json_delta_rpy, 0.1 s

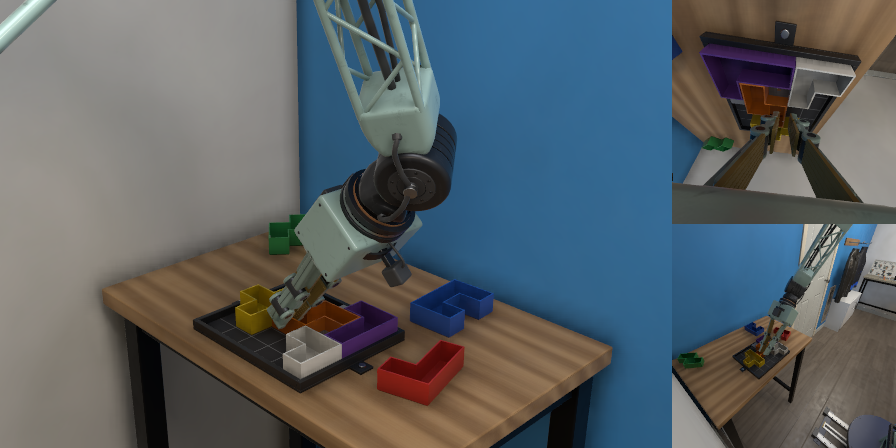R 820 304 51, -1 64 -77, -100 -1 1, 19. Camera 127 -513 607, 64 67 -37, 72 -69 0

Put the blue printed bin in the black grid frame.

{"arm": {"position": {"x": 2.1, "y": -1.5, "z": 10.3}}}
